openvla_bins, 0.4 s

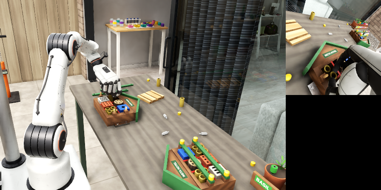R -184 10 1450, -5 90 43, 81 29 -51, 8, tips 25 45 154, 26 85 157, 9 64 89, -14 61 80, -31 60 72. Base. Camera 720, 4 -90 -44

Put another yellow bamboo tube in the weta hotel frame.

128 136 132 128 128 128 14 128 121 130 127 136 131 128 128 128 128 128 128 128 128 128 128 128 128
